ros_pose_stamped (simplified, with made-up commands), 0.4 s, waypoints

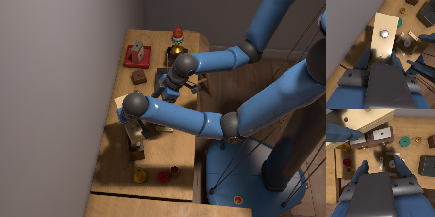R 507 38 176, 43 10 -90, 22 -98 0, 75. L 601 116 195, 18 -39 -90, -90 -43 0, 56. Base. Camera 450 777 1204, 3 -57 -82, -100 -5 0
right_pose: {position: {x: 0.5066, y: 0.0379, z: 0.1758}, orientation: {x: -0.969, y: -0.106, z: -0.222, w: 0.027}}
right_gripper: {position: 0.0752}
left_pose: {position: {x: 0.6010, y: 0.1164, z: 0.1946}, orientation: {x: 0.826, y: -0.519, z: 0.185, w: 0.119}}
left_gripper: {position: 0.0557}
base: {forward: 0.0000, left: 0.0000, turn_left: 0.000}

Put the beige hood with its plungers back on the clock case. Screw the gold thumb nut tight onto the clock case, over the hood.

right_pose: {position: {x: 0.5030, y: 0.0320, z: 0.1520}, orientation: {x: -0.969, y: -0.106, z: -0.222, w: 0.025}}
left_pose: {position: {x: 0.5996, y: 0.0972, z: 0.1596}, orientation: {x: 0.766, y: -0.605, z: 0.172, w: 0.137}}
left_gripper: {position: 0.0457}
